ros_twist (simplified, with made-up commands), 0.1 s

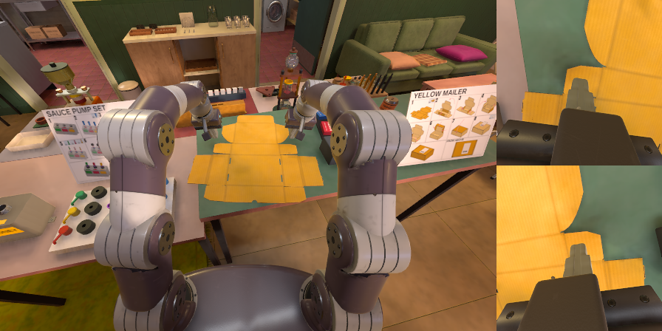R 600 -182 86, 34 8 -94, -4 -100 -9, 0. L 605 121 85, 34 -10 -94, -2 -99 10, 0. Base. Head 0 49. Camera 37 -17 556, 65 1 -76, 0 -100 -1

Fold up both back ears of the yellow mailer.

right_twist: {linear: {x: -0.005, y: -0.138, z: -0.109}, angular: {x: -0.34, y: 0.26, z: 0.07}}
right_gripper: {position: 0.000}
left_twist: {linear: {x: 0.006, y: 0.084, z: -0.113}, angular: {x: 0.35, y: 0.23, z: -0.04}}
left_gripper: {position: 0.000}
cmd_vel: {linear: {x: 0.000, y: 0.000}, angular: {z: 0.00}}
head: {pan: 0.00, tilt: 0.00}
